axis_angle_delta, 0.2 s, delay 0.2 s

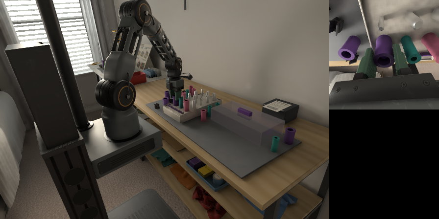R 446 134 101, 1 0 -100, 3 -100 0, 35. Base. Camera -175 -673 510, 50 75 -43, 81 -59 -8

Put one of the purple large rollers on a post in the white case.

position: 0.0 0.0 -0.2; rotation: -0.91 0.31 -0.28 0.1; gripper: 5.0
base: 0.0 0.0 0.0
